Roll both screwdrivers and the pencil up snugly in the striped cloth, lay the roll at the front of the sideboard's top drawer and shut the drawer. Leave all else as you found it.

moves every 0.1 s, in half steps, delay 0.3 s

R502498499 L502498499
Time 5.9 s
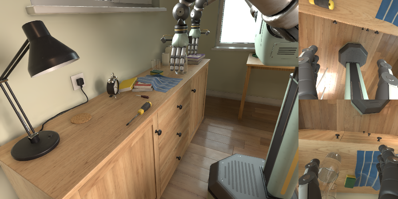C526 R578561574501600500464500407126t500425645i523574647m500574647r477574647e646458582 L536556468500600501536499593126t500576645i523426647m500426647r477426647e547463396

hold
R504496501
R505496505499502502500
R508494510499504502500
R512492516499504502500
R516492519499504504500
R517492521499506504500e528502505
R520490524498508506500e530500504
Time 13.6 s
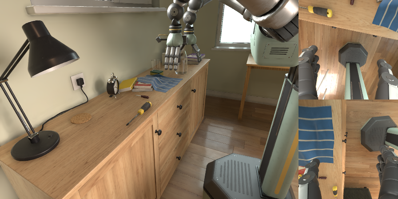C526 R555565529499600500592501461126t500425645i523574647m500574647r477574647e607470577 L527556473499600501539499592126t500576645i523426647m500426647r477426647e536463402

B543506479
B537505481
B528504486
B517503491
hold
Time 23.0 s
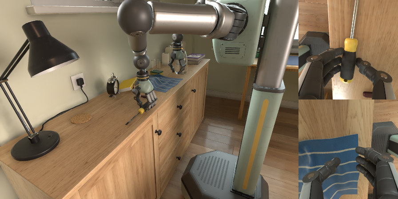C526 R545594562500600500587500451033t500473644i523524647m500524647r477524647e597487603 L488604451500600501413500549027t500524645i523482646m500479646r477478646e492501384

hold
hold
L482498466
L464498434
L459500421
L459500421
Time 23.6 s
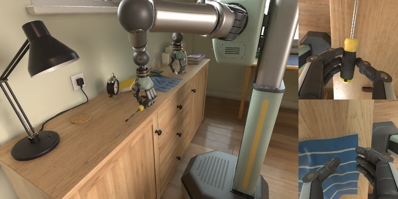C526 R545594562500600500587500451033t500473644i523524647m500524647r477524647e597487603 L488601450500600501413500550027t500524645i523482646m500479646r477478646e493500384

L457500420
L457500422
R502500501 L458498424
L459498423
L460498425
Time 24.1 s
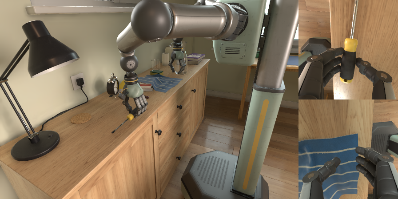C526 R545594562500600500587500451033t500473644i523524647m500524647r477524647e597487603 L476602428500600501413500549027t500524645i523483646m500479646r477478646e503504367

L459500423
L458500424
L458500424
L464502434
L471508447
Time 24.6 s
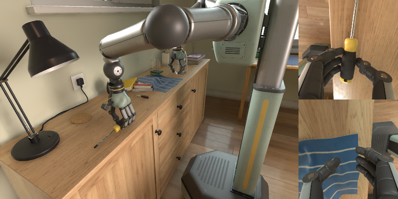C526 R545594562500600500587500451033t500473644i523524647m500524647r477524647e597487603 L464602407500600501413500549027t500524645i523483646m500479646r477478646e512508358

L486516469
L497522489
L502512501
hold
L504498501
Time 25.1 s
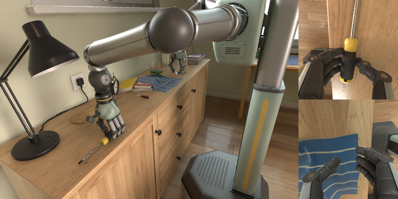C526 R545594562500600500587500451033t500473644i523524647m500524647r477524647e597487603 L456605393500600501413500549027t500524645i523483646m500479646r477478646e514510356

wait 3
Lt500494498i500503499m500503499r500503499
Lt500501500i500501500m500501500r500501500
Li500499500m500499500r500499500
hold
Lt500500499i500498500m500498500r500498500
Lt500501500
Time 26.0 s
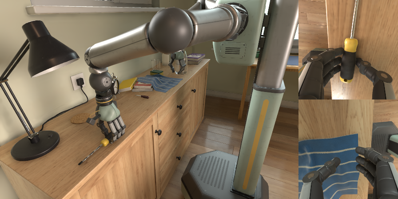C526 R545594562500600500587500451033t500473644i523524647m500524647r477524647e597487603 L456607393500600500413500549028t500525645i523482646m500479646r477478646e514510356

Lt500505500i500495500m500495500r500495500
Lt500508500i500488500m500492500r500492500
Lt500507500
Lm500495500
Lt500502500
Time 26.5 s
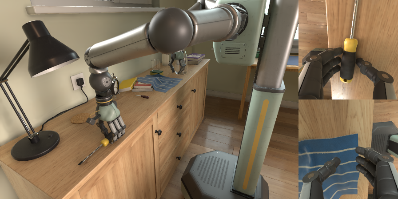C526 R545594562500600500587500451033t500473644i523524647m500524647r477524647e597487603 L456607393500600500413500549033t500527645i523480646m500476646r477475646e514510356

hold
Lm500499500
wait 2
L502462501
L504428507
L518428532
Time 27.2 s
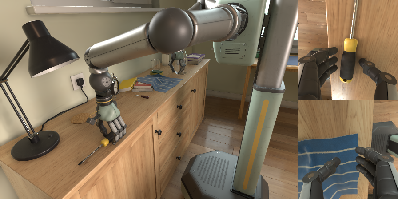C526 R545594562500600500587500451033t500473644i523524647m500524647r477524647e597487603 L456607393500600500413500549047t500533645i523469646m500469646r477468646e514510356

L532448558e491484510
L541464577e483480518
L547478587e478478521
L548488590
L548488592
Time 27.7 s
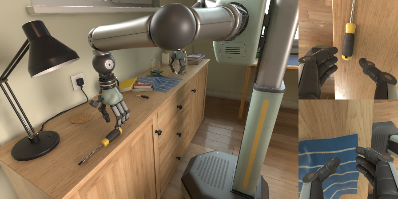C526 R545594562500600500587500451033t500473644i523524647m500524647r477524647e597487603 L460592402500600500413500549047t500533645i523469646m500468646r477468646e515508355

L548492590
L550496590
L548498590
L548498590500500500500e454474562
L548498592e453470572
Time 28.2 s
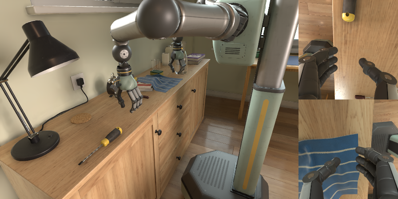C526 R545594562500600500587500451033t500473644i523524647m500524647r477524647e597487603 L473590426500600500413500549047t500533645i523469646m500468646r477468646e507503363

L548498590e456474579
L549498588e459480582
L548498590
L548498590
L548498590e473476598
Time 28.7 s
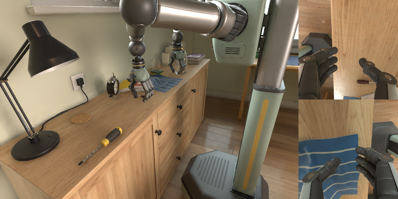C526 R545594562500600500587500451033t500473644i523524647m500524647r477524647e597487603 L486590451500600499413500549047t500533645i523469646m500468646r477468646e495496381

L548498590e481466607
L546498591e487476608
L546498589e492490606
L546498589
L546500589
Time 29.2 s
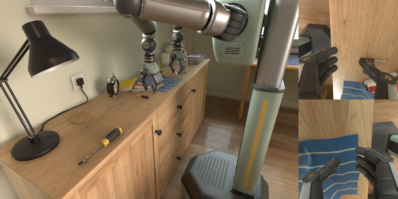C526 R545594562500600500587500451033t500473644i523524647m500524647r477524647e597487603 L499590476500600500413500549047t500533645i523469646m500468646r477468646e487490407

L544502591
L542506590
L541510592e522510601
L537514591e529510599
L533514586501500502500
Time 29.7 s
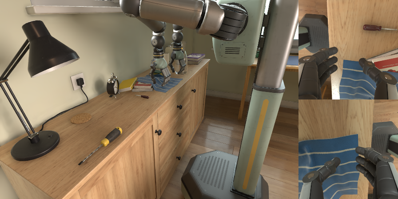C526 R545594562500600500587500451033t500473644i523524647m500524647r477524647e597487603 L511590502500600500413500549047t500533645i523469646m500468646r477468646e487489436

L521508551
hold
hold
hold
hold
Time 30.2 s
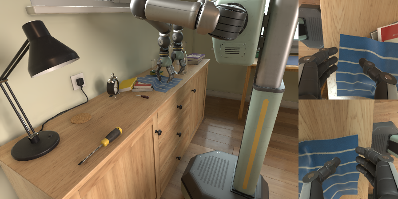C526 R545594563500600500587500451033t500473644i523524647m500524647r477524647e597487603 L519594522500600499413500549047t500533645i523469646m500468646r477468646e494491460

hold
R500528500 L502528499t500497500i500503500m500503500r500503500
R501554498 L503556497t500495500i500505500m500505500r500505500
R501554498 L501556498
R498540499 L501542498t500495500i500504500m500505500r500505500
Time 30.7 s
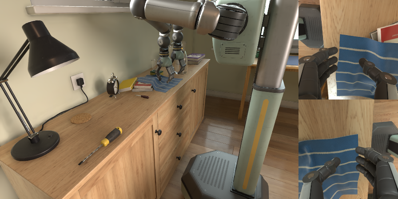C526 R545595563499600500587500451033t500473644i523524647m500524647r477524647e597487603 L519594521500600500413500549047t500533645i523469646m500468646r477468646e494492459

R501532498e493538504 L503534497t500493499i500503500
R503528497e496536505 L501528496t500499500i500501500m500501500r500501500
R502516499e496520501 L501516496t500496499i500502500m500502500r500502500
Re498506499 Lt500501501i500500501m500500501r500500501
Rr500501500
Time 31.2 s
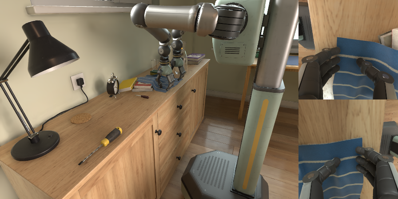C526 R545608562500600500587500451033t500473644i523524647m500524647r477524647e593496603 L519607521500600500413500549034t500526645i523474646m500475646r477475646e493500462

hold
Ri500502500m500502500 Lm500499501
Rt500501500i500499500m500499500r500499500 Lt500499500i500502500m500501500r500501500
R498504499t500504500i500496500m500496500r500496500 L498508499t500495500i500505500m500505500r500504500
R496504501 L496508501
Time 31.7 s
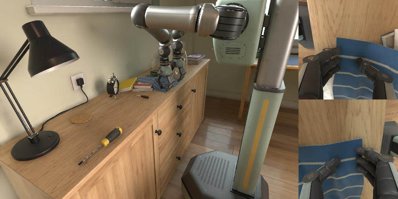C526 R545608562500600499587500451033t500473644i523524646m500524646r477524646e593498604 L520607521500600500413500549032t500526645i523475647m500476646r477476646e493501462

R495504503r500496501 L496508501t500495500i500505500r500504500
R495502503t500504501i500497501m500497501r500496501 L496506499t500495500i500505500m500504500r500504500
R495502503i500497501m500497501r500496501 L494506498t500496500m500504500
R495504503t500504500i500496500m500496500r500495500 L494506500t500496500i500504500m500504500r500504500
R496504501t500505500i500495500m500495500r500494500 L494504498t500496500i500504500m500504500
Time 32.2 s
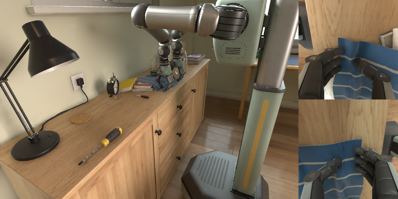C526 R544608563500600499587500451026t500477644i523521646m500521646r477521646e593498604 L519607522500600500413500549024t500521645i523480646m500480646r477479646e493501462

R496504501t500505500i500495500m500495500r500494500 L494504498t500496501i500504501m500504501r500503501
R495504503t500505500m500496500r500495500 L494504498i500504501r500503501
R495504503t500505500i500496500m500496500r500495500 L496504499t500496501i500504501m500504501r500503501
R496504501t500505500i500496500m500496500r500495500 L494504500t500495500i500505500m500505500r500504500
R496504501t500504500m500496500r500495500 Lt500495500i500506500m500505500r500505500
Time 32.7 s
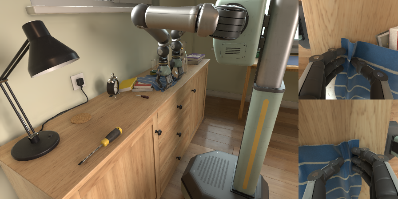C526 R543608564500600499587500451015t500483645i523515646m500515646r477514647e593498603 L518607522500600500413500549012t500515645i523486646m500486646r477484646e493501462

Rt500504500i500496500m500496500r500495500 L496504499t500495500i500506500m500505500r500505500
Rt500504500m500496500r500495500 Lt500495500i500505500m500505500r500504500
Rt500504500i500497500r500495500 Lt500495500i500505500m500505500r500505500
Rt500504501i500497501m500496501 Lt500499500i500505500m500506500r500505500
Rt500504501i500497501r500496501 Li500505500m500501499r500505500
